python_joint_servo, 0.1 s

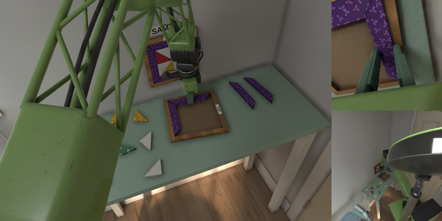R joints -1 63 91 0 26 68, 943 8 16, 0 0 -100, 92 39 0, 26. Torso joints 816. Base. Camera 244 -181 759, 62 27 -74, 27 -96 -12
arm.servo_j([-0.010, 1.098, 1.581, -0.006, 0.459, 1.187])
arm.gripper.move(0.026)
torso.move(0.816)
base.move(0.000, 0.000, 0.000)

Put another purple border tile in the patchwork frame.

arm.servo_j([-0.010, 1.100, 1.579, -0.006, 0.459, 1.188])
arm.gripper.move(0.000)
